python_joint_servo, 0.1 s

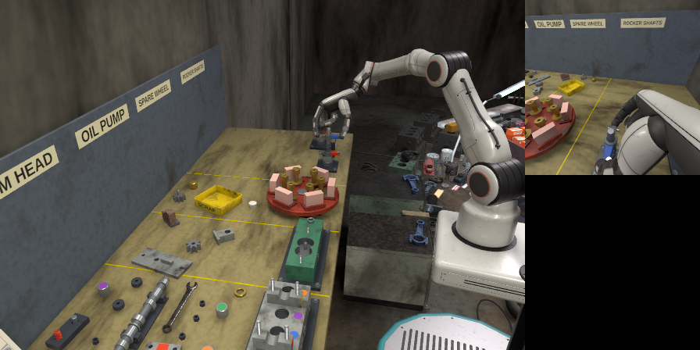R joints 48 38 70 22 94 -85, 609 -312 146, -6 56 -83, 99 11 0, 48, tips 21 20 177, 21 114 178, 9 64 89, -15 61 79, -32 59 72. Torso joints 464. Camera 247 1145 737, 37 -81 -46, -92 -39 -4
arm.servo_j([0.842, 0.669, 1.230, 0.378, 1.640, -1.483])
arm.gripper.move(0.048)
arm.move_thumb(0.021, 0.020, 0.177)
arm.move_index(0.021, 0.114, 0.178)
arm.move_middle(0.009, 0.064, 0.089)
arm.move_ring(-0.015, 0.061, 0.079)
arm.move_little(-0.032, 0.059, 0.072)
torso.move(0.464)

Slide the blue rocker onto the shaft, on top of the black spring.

arm.servo_j([0.843, 0.677, 1.251, 0.394, 1.613, -1.495])
arm.gripper.move(0.032)
arm.move_thumb(0.023, 0.039, 0.175)
arm.move_index(0.023, 0.094, 0.176)
arm.move_little(-0.031, 0.059, 0.072)
